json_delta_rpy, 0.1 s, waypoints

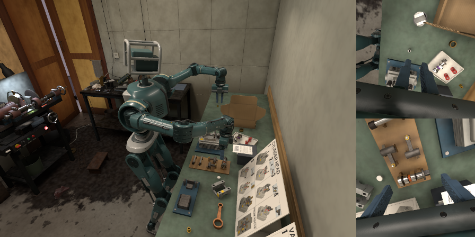R 517 -94 105, -2 0 -100, 11 99 0, 97. L 447 281 251, 0 -1 -100, 100 -1 0, 20. Base. Camera 552 -1034 882, -26 82 -51, 96 27 -6

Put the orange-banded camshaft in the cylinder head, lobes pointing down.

{"right": {"position": {"x": 6.6, "y": -10.3, "z": -23.5}, "rotation": {"roll": -0.1, "pitch": -0.3, "yaw": 4.7}, "grip": 0.94}, "left": {"position": {"x": -0.1, "y": 0.3, "z": 0.4}, "rotation": {"roll": 0.4, "pitch": 0.1, "yaw": 0.1}}, "base": {"forward": -0.8, "left": 0.0, "turn_left": -0.1}}
